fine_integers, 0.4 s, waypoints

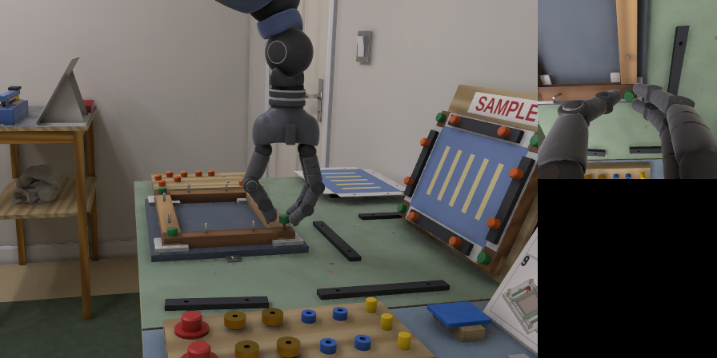R 919 -152 66, 0 0 -100, 99 12 0, 17, tips 0 -21 177, 15 19 178, -15 18 178. Base. Camera 868 -1082 339, 3 97 -23, 100 -2 3
91860,-15153,6574,-20804,-23507,11,1700,0,-2116,17704,1517,1852,17827,-1517,1816,17809,0,0,0

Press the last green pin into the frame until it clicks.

91868,-15140,6949,-20787,-23537,-4,2109,0,-2272,17695,1517,2121,17829,-1517,2107,17811,1,6,-1
